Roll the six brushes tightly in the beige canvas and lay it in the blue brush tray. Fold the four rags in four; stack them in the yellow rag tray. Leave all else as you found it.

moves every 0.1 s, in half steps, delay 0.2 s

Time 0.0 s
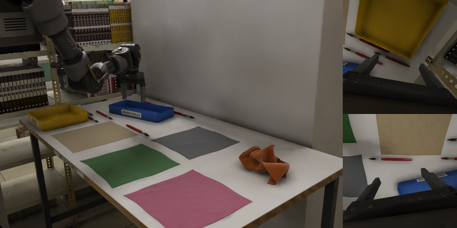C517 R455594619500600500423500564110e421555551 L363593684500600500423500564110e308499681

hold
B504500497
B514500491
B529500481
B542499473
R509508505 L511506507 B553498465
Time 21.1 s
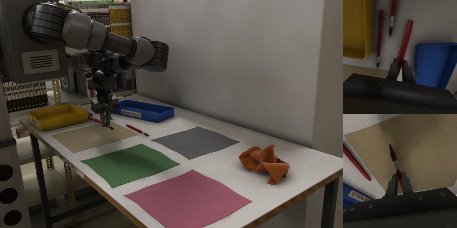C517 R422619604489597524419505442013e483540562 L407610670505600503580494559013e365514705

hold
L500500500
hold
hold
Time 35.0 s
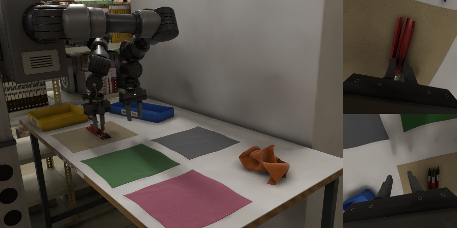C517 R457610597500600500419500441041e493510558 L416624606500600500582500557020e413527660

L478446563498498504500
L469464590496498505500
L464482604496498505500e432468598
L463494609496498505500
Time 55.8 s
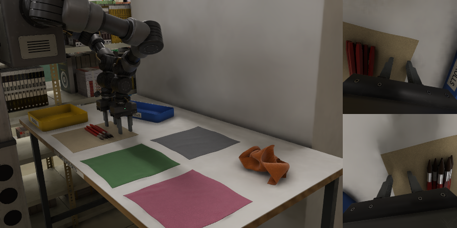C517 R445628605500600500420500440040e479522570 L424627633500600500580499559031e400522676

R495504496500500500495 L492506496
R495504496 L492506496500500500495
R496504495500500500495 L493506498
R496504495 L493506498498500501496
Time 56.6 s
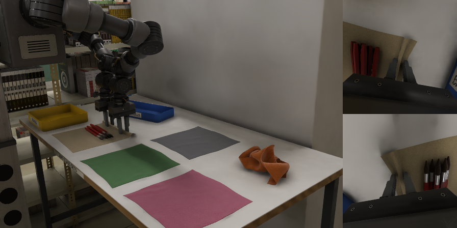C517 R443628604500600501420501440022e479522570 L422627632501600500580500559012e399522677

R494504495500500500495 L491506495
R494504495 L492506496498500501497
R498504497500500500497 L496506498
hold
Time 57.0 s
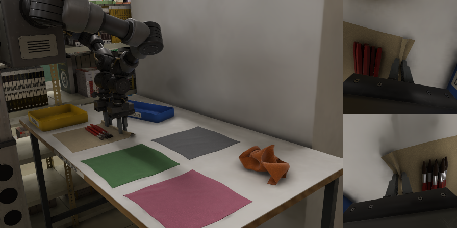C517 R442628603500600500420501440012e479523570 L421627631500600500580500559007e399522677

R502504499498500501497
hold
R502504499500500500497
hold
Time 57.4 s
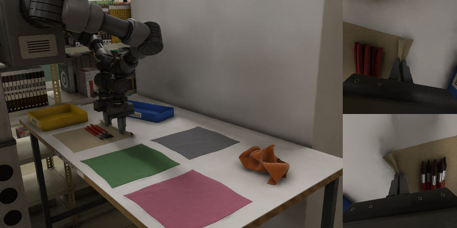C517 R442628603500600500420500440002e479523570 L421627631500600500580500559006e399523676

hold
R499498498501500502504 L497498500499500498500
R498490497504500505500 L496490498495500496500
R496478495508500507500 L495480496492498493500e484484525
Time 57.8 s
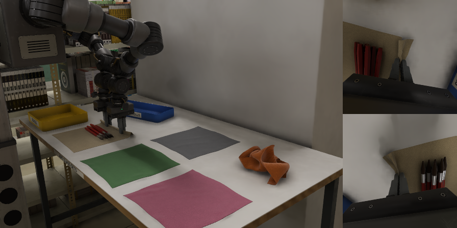C517 R442628603500600501420500440002e479523570 L421627631500600500580500559006e399523676

R495470494511500507500 L494472495489500493497
R491470492511500504500 L489470493491500492500
R487474490510500503500 L487474493494500492500
R484478489509500498500 L484478489500500490504
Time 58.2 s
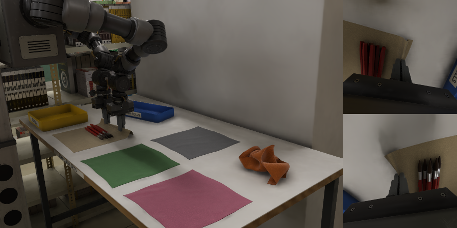C517 R441623602496600506420500440002e483521566 L420623630504600494580500560002e397520680

R485480487508500494500 L483480488505500491500
R482484483507500489500e494490515 L479482486508500491500
R479486483507500489500 L479486486508500491500
R479488483507500489500 L478490484507500489500
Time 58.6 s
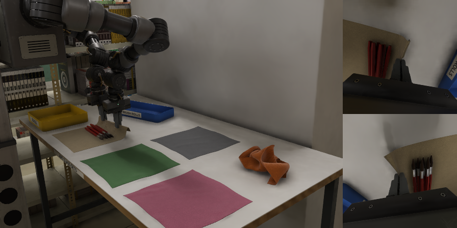C517 R438619600498599512420506440002e485520564 L417619628511599495580494560002e394519683

R478490484505500491500 L478492484507500489500
R477496483505500491500 L475496484508500491500
R477500480505500491500 L477498483507500492500
R477504480505500491500 L475502481507500492500
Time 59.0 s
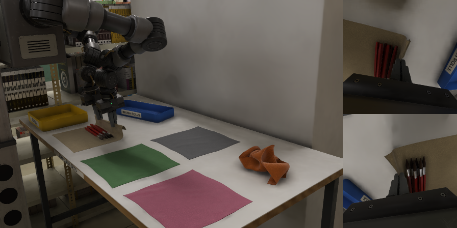C517 R433617597505598517421514441002e483519568 L413617625518598499579486559002e396519681

R478504482507500492500 L477506483507500492500
R477506483507500492500 L477508483507500492500e525518463
R477508483507500492500 L478508484507500492500e527516459
R482508486504500492500 L483506488506500495500
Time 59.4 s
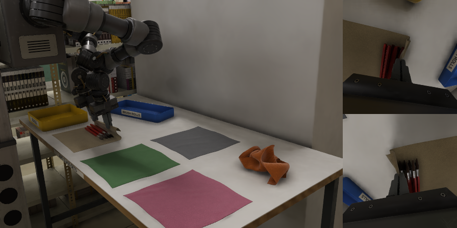C517 R429617594510597521422521441002e478522572 L408617622523597504578479558002e399523677

R489504489504500495500 L487504490505500496500
R494502495 L494502495
L496502498
hold
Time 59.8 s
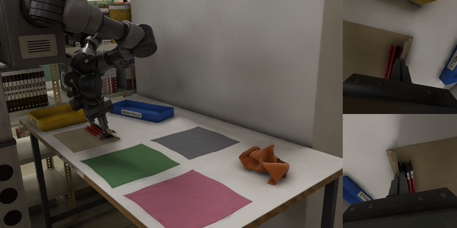C517 R426618591514596524423526442002e472525576 L405618619527596507578474558002e403525670

hold
hold
hold
hold
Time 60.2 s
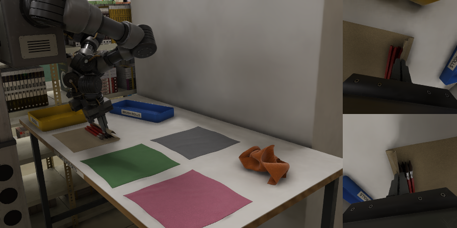C517 R425619591514596524423526442002e472526577 L405618619527596507578474558002e404526669

R496500495498500501500 L495500496498500501500
R491500492498500504500 L488502494497500502500
R485502487498500507500 L481502489495500504500
R481502485498500507500 L479502486494500505500
R478502482498500507500 L478502484494502505500
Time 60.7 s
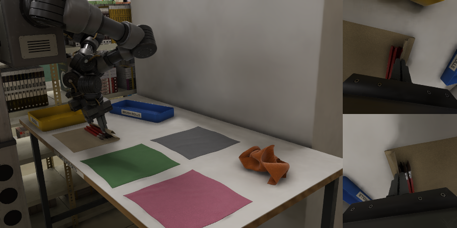C517 R424619590512596523422524442002e472526576 L404619618526596505578476558002e403526669

R479502483498498507500 L479502486492502503500
R483502485498498507500e505504494 L483502488492500503500
R487502490498500507500 L487502493495500504500
L492502496
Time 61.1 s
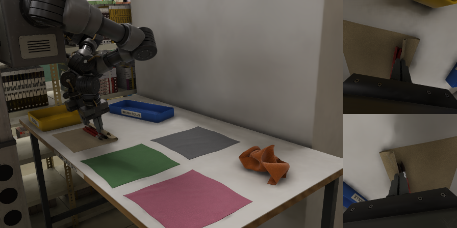C517 R420619587508597522422520441002e472528575 L400619615524597501579480558002e401528671

hold
hold
hold
hold
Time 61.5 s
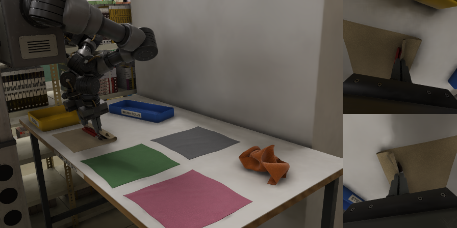C517 R419619586505598522421517441002e473528574 L398619614522597499579482559002e400529672

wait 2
R502500499500500500510 L500500500500500500510
R500500497500500500507 L500500500500500500507
L497500500
hold
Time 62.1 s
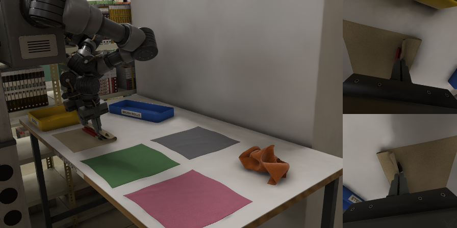C517 R419619586505598522421517441002e473528574 L398619614522597499579482559002e400529672

R500500500500500500508 L499500498500500500508
R500502500
hold
hold
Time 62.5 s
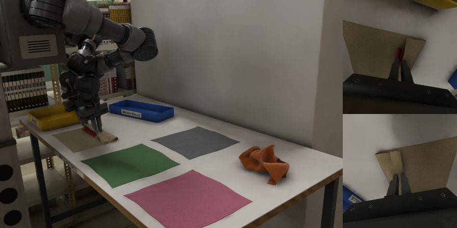C517 R419619586505598522421517441008e473528574 L398619614522597499579482559008e400529672

R497500500 L499500498
R494500495498500501500 L495502496497500502500
R488502491498500504500 L488502491495500504500e481514512
R483504488496500508500 L484504489494500505500
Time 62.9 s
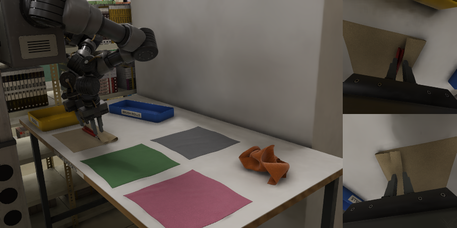C517 R419620586505598521421517441016e473528574 L398619614522597499579482559016e400529672

R480504488496498511503 L481504485492500506504
R481504485496498511500 L479506483492500509500
R479506483493500511505 L479506483490500510505
R479508483491500512500 L479508483491500512500
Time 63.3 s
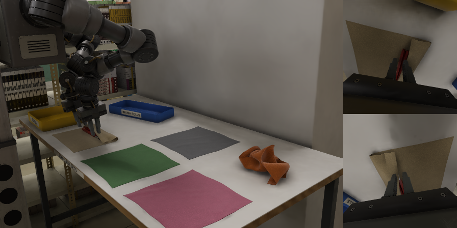C517 R416620584501598519420512441016e474530572 L395620612519598495580487559016e396532674

R479508486491500512506 L479508486493500511500
R483506488493500508500 L483506488493500508500
R488506491496500505500 L488504491495500506500
hold
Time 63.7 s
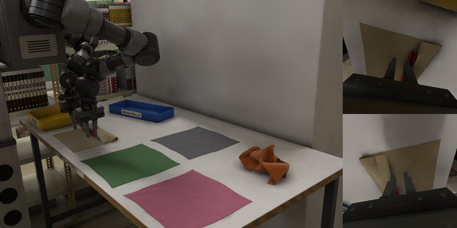C517 R412622581493599514420503440022e476532568 L391622609512599490580496560021e394534676

hold
hold
R500498500500500500503 L502500499499500498505
R496492508502500503500 L504492499495500496500
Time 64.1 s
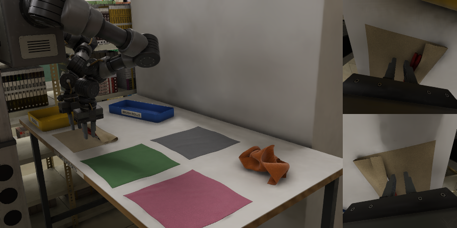C517 R410622580491599513420500440022e476533567 L390622608509599487580500560021e392535676

R493484518506500505510 L508482501492500493518
R493478531511500507500 L516474508491500492500
R498476537511500507519 L525474513491500492517
R512480539e519478492 L533480520
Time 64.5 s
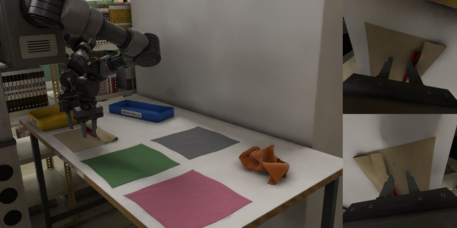C517 R410620582489598515420500440032e477533566 L391620608512598484580500560039e390534679

R525486536502500503523e519474492 L536490523497500500519
R535492531e521476488 L535496526
R538496529501500502519e522480483 L536498527500500500515
R536504527 L534504524
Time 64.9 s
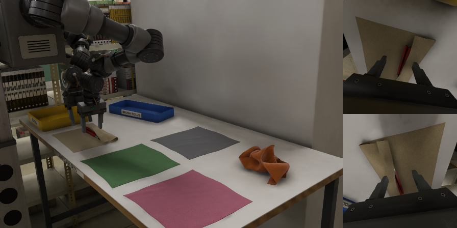C517 R412617589486597519420500440069e480529565 L397617612514597481580500560071e386530685

R534512524 L529512521
R521518514 L515518513
R508520507 L506522505
R500526500 L500526500
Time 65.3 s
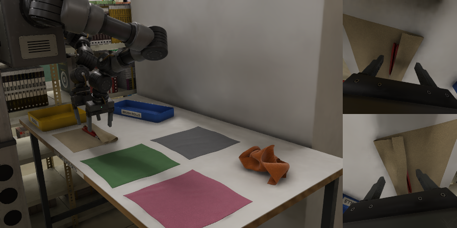C517 R420618594485597519420500440084e484526561 L403618617514597481580500559084e384528688

R499528498 L499528498
R502530499 L498530501
R500528500500500500497 L498528501500500500497
R503520500500500500497 L501520502
